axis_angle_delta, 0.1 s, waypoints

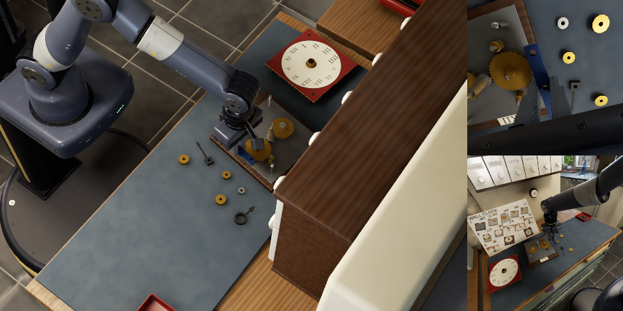R 533 115 93, 0 0 -100, -15 -99 0, 15. Base. Camera 991 -560 1478, -28 41 -87, 81 59 1

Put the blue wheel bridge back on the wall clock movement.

position: 1.8 4.0 -0.4; rotation: 0.16 -0.57 0.81 0.4; gripper: 1.0
base: 0.0 0.0 0.0
